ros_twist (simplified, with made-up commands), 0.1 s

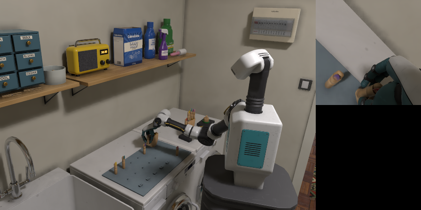R 546 -497 926, -2 0 -100, 99 -15 -2, 16, tips 15 31 124, 24 62 125, 6 61 125, -10 43 56, -22 42 51. Base. Camera 141 981 1761, 21 -91 -35, -97 -24 3

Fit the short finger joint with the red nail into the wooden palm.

twist: {linear: {x: 0.000, y: 0.000, z: 0.000}, angular: {x: 0.00, y: 0.00, z: 0.00}}
gripper: {position: 0.027}
thumb: {thumb_x: -0.001, thumb_y: 0.016, thumb_z: -0.001}
index: {index_x: 0.000, index_y: 0.000, index_z: 0.000}
middle: {middle_x: 0.000, middle_y: 0.000, middle_z: 0.000}
ring: {ring_x: 0.000, ring_y: 0.010, ring_z: 0.000}
little: {little_x: 0.000, little_y: 0.000, little_z: 0.000}
cmd_vel: {linear: {x: 0.000, y: 0.000}, angular: {z: 0.00}}
